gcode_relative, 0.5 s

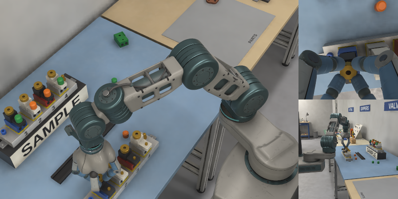R 437 351 108, 0 0 -100, -80 -59 0, 21, tips 0 -20 156, 20 0 156, 0 20 156, -20 0 156. Base. Camera -20 742 1149, 37 -52 -77, -82 -57 0

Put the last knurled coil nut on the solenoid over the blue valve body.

G91 G1 X-0.1 Y-0.3 Z-0.4 A-0.2 B-0.2 C-50.5 S6.3
M100 (middle) 1.0 -0.2 -0.2
